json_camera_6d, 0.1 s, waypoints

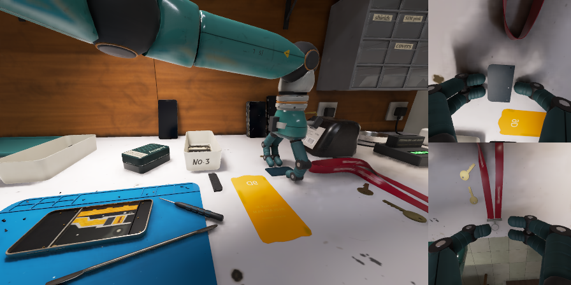R 373 9 188, 3 95 30, 100 -5 6, 24, tips 0 -21 129, 12 20 131, -12 20 131. L 160 69 378, 0 95 30, 19 30 -94, 42, tips 0 30 129, 12 -29 131, -12 -29 131. Base. Head 3 17. Camera 928, 0 -96 -30
{"right": {"position": [0.373, 0.009, 0.188], "rotation": [-0.068, -0.293, 0.954, 0.997, -0.045, 0.058], "gripper": 0.024, "thumb": [0.000, -0.021, 0.129], "index": [0.012, 0.020, 0.131], "middle": [-0.012, 0.020, 0.131]}, "left": {"position": [0.160, 0.069, 0.378], "rotation": [0.982, -0.058, 0.181, 0.190, 0.298, -0.936], "gripper": 0.042, "thumb": [0.000, 0.030, 0.129], "index": [0.012, -0.029, 0.131], "middle": [-0.012, -0.029, 0.131]}, "base": [0.000, 0.000, 0.000], "head": [0.051, 0.300]}

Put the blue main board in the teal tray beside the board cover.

{"right": {"position": [0.373, 0.010, 0.188], "rotation": [-0.057, -0.297, 0.953, 0.998, -0.032, 0.050], "gripper": 0.025, "thumb": [0.000, -0.022, 0.130], "index": [0.012, 0.020, 0.131], "middle": [-0.012, 0.020, 0.131]}, "left": {"position": [0.160, 0.069, 0.378], "rotation": [0.983, -0.049, 0.175, 0.182, 0.299, -0.937], "gripper": 0.031, "thumb": [0.000, 0.024, 0.129], "index": [0.012, -0.024, 0.131], "middle": [-0.012, -0.024, 0.131]}, "base": [0.000, 0.000, 0.000], "head": [0.056, 0.298]}
